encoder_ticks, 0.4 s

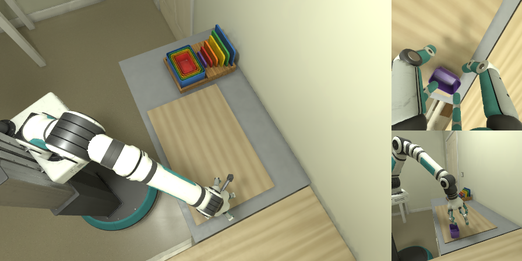R joints 67 41 88 15 40 58, 356 -580 122, 23 -12 -97, -70 -71 -8, 117, tips 0 -74 147, 29 -9 146, 44 61 147, -30 41 147, -49 -16 146. Torso joints 733. Base. Camera 227 -546 1104, 26 23 -94, 71 -71 2
2806,2512,3054,2216,2502,2707,117,0,-74,147,29,-9,146,44,61,147,-30,41,147,-49,-16,146,733,0,0,2048

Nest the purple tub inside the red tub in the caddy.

2807,2542,3051,2231,2481,2668,118,0,-74,147,29,-9,146,44,61,147,-30,42,147,-48,-16,147,733,0,0,2048
